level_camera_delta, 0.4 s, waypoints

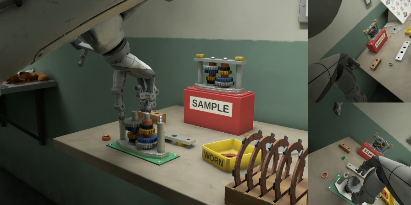R -51 202 796, 0 100 0, 70 0 72, 64, tips 12 11 134, 26 91 136, 7 91 135, -11 43 71. L -166 114 1059, 0 100 0, -92 0 -39, 104, tips 9 10 133, 25 -112 135, 6 -113 135, -11 -113 131. Camera 303, 0 23 97, 100 1 0

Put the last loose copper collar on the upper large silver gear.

R472458526500500500480t502512500i500489500m500488500r500500500 L500500500
